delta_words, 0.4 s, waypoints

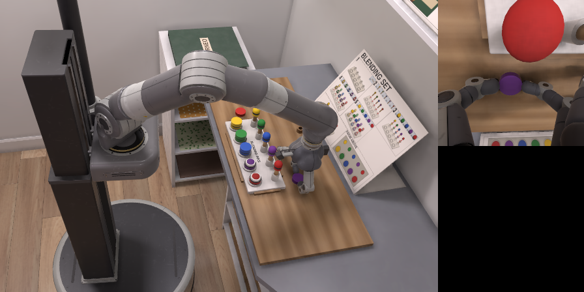R 332 1077 876, 0 100 3, -17 -3 98, 35, tips 0 -31 158, 30 123 158, 0 27 160, -30 124 157. Base. Camera 1098, 5 73 68, 100 -7 0

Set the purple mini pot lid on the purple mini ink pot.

R left 1 up 11 away 1 close 18t500519491i500487510m500472484r500486511 B500500500
